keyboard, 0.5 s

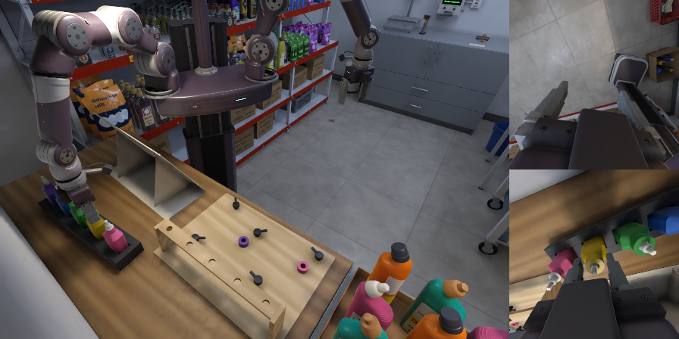R -482 625 552, 0 100 0, -70 0 72, 45. L 384 466 1006, 0 100 0, -93 0 -36, 94. Base. Camera 762, 0 64 77, 100 -1 0

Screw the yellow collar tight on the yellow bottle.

R> a1 q59
